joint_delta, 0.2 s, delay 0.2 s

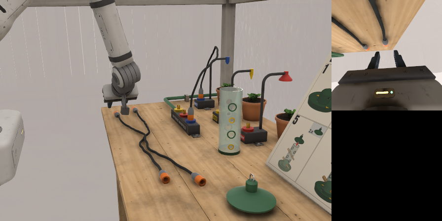R joints -17 41 122 92 51 21, 470 303 55, -3 80 -60, -100 -3 0, 40. Torso joints 487. Camera 290 -805 344, 30 91 -28, 95 -32 -2

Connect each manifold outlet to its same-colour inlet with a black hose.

R489541484532498468494
